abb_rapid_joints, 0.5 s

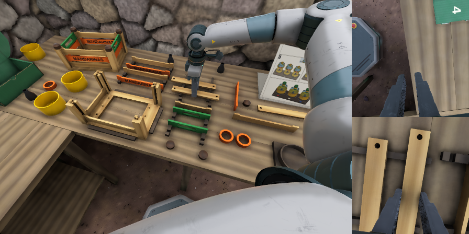R joints 95 45 -109 101 -90 78 0, 601 -282 27, -3 -5 -100, -82 57 0, 33. L joints 115 84 -94 132 -74 103 15, 381 435 218, 0 0 -100, 57 82 0, 18. Torso joints 685. Base. Head -18 54. Camera 124 -22 560, 55 -19 -81, -32 -95 0
T_ROB_R: MoveAbsJ [95.2,44.6,-109.1,101.0,-89.5,77.5,0.3], vmax, fine, tool0;
T_ROB_R: g_MoveTo 32.8;
T_ROB_L: MoveAbsJ [115.1,83.7,-94.4,131.6,-74.2,103.4,15.1], vmax, fine, tool0;
T_ROB_L: g_MoveTo 18.1;
Set_torso [685.4];
Set_base [0.0,0.0,0.0];
Set_head [-18.5,54.3];

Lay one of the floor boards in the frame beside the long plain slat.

T_ROB_R: MoveAbsJ [104.9,41.8,-105.2,102.5,-80.3,86.1,3.2], vmax, fine, tool0;
T_ROB_R: g_MoveTo 0.2;
T_ROB_L: MoveAbsJ [115.1,83.7,-94.4,131.5,-74.2,103.5,15.0], vmax, fine, tool0;
Set_base [-0.1,0.0,0.0];
